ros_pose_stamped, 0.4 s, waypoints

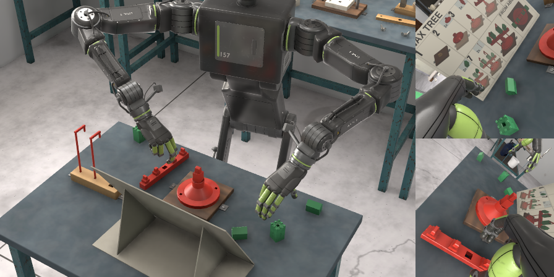R 409 -151 75, 0 0 -100, 35 94 0, 54, tips 15 12 124, 24 81 125, 7 82 125, -10 40 66, -22 40 59. L 565 259 133, -1 1 -100, -76 65 1, 96, tips 15 12 123, 21 -106 124, 4 -106 125, -13 -107 122, -28 -104 102. Base. Camera 1808 512 1327, -74 -27 -61, -34 94 -1
right_pose: {position: {x: 0.4090, y: -0.1514, z: 0.0746}, orientation: {x: -0.179, y: -0.984, z: -0.002, w: 0.002}}
right_gripper: {position: 0.0545}
right_thumb: {thumb_x: 0.0153, thumb_y: 0.0119, thumb_z: 0.1241}
right_index: {index_x: 0.0238, index_y: 0.0810, index_z: 0.1251}
right_middle: {middle_x: 0.0067, middle_y: 0.0817, middle_z: 0.1253}
right_ring: {ring_x: -0.0099, ring_y: 0.0402, ring_z: 0.0659}
right_little: {little_x: -0.0217, little_y: 0.0395, little_z: 0.0593}
left_pose: {position: {x: 0.5648, y: 0.2592, z: 0.1327}, orientation: {x: 0.420, y: -0.907, z: -0.006, w: 0.003}}
left_gripper: {position: 0.0960}
left_thumb: {thumb_x: 0.0150, thumb_y: 0.0120, thumb_z: 0.1231}
left_index: {index_x: 0.0211, index_y: -0.1057, index_z: 0.1242}
left_middle: {middle_x: 0.0040, middle_y: -0.1062, middle_z: 0.1253}
left_ring: {ring_x: -0.0125, ring_y: -0.1069, ring_z: 0.1215}
left_little: {little_x: -0.0281, little_y: -0.1044, little_z: 0.1022}
base: {forward: 0.0000, left: 0.0000, turn_left: 0.000}

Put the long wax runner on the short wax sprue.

right_pose: {position: {x: 0.4090, y: -0.1465, z: 0.0411}, orientation: {x: -0.178, y: -0.984, z: -0.002, w: 0.002}}
right_gripper: {position: 0.0393}
right_thumb: {thumb_x: 0.0154, thumb_y: 0.0195, thumb_z: 0.1241}
right_index: {index_x: 0.0238, index_y: 0.0733, index_z: 0.1251}
right_middle: {middle_x: 0.0067, middle_y: 0.0729, middle_z: 0.1253}
right_ring: {ring_x: -0.0100, ring_y: 0.0409, ring_z: 0.0650}
right_little: {little_x: -0.0215, little_y: 0.0395, little_z: 0.0593}
left_pose: {position: {x: 0.5647, y: 0.2600, z: 0.1322}, orientation: {x: 0.420, y: -0.907, z: -0.006, w: 0.003}}
base: {forward: 0.0000, left: -0.0003, turn_left: 0.000}
